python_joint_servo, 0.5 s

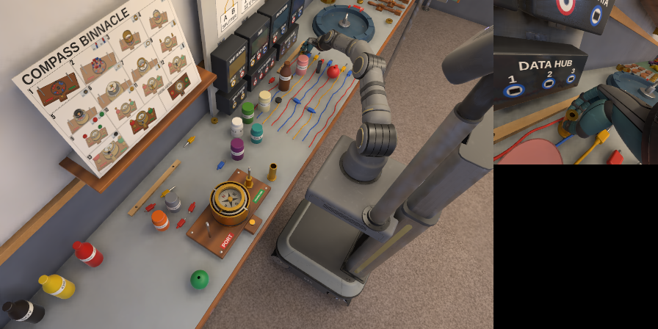R joints 60 70 19 49 11 24 0, 538 -469 45, 40 24 -88, 52 -86 0, 15, tips 13 25 104, 20 52 105, 6 53 105. Torso joints 528. Base. Camera 66 742 1069, 29 -45 -85, -83 -56 1
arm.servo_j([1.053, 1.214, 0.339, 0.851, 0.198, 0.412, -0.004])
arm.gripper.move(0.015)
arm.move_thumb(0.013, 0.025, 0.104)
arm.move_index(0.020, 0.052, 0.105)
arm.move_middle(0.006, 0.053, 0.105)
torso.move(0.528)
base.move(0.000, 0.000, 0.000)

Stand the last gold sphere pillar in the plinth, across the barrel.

arm.servo_j([1.049, 1.126, 0.319, 0.880, 0.199, 0.462, 0.034])
arm.gripper.move(0.000)
arm.move_thumb(0.015, 0.044, 0.097)
arm.move_index(0.019, 0.044, 0.102)
arm.move_middle(0.004, 0.044, 0.101)
